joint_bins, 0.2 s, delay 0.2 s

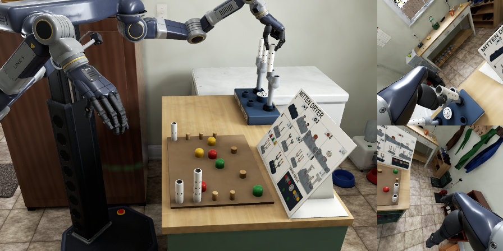R joints 70 79 -47 103 71 -100 19, 464 -361 370, 0 0 -100, 100 0 0, 96, tips 15 -12 123, 21 106 124, 4 106 125, -13 107 122, -28 104 102. L joints 57 84 -45 60 51 -88 11, 589 511 364, 0 0 -100, -93 -37 0, 17, tips 15 -29 124, 24 -61 125, 6 -61 125, -10 -43 56, -22 -42 51. Torso joints 701. Base. Camera 1016 -884 756, -45 75 -48, 86 52 1

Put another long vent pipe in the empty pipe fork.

128 128 128 128 128 128 128 255 128 128 128 128 128 128 128 128 128 128 128 128 128 128 128 130 131 132 106 128 136 111 5 128 128 128 128 128 128 128 128 128 128 128 128 128 128 128 128 128 128 128
